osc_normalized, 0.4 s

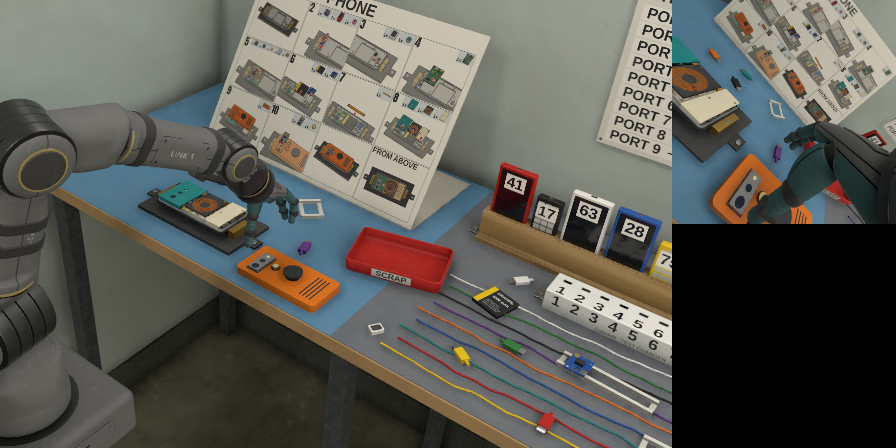R 494 -81 78, 0 0 -100, 100 0 0, 81, tips 12 -10 103, 18 90 104, 3 90 105. Base. Camera -313 -739 804, 69 45 -56, 58 -81 7

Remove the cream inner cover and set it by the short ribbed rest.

[0.113, 0.506, -0.007, 0.009, -0.012, 0.012, -1.00, 0.000, 0.000, 0.000, 0.000, 0.000, 0.000, 0.000, 0.000, 0.000, 0.000, 0.000, 0.000]
